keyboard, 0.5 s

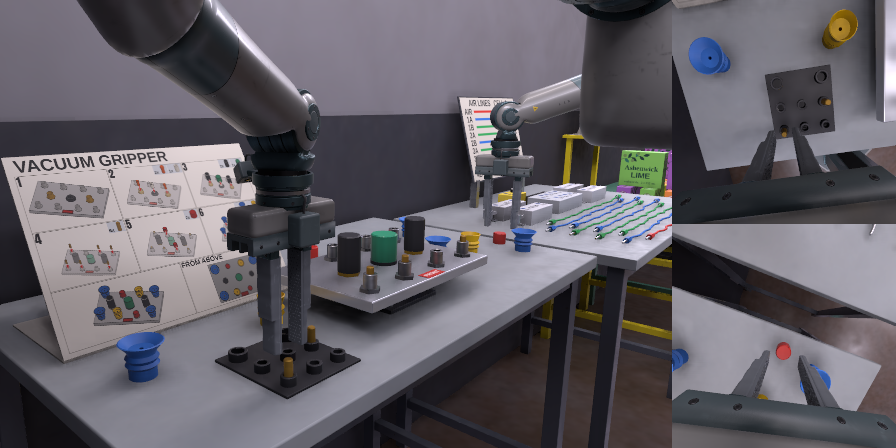R 410 285 1345, 0 100 0, 86 0 -50, 52. L -61 277 628, 0 100 0, 68 0 74, 30. Base. Camera 340, 0 21 98, 100 0 0

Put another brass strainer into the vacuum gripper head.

L> d1 f12 w1
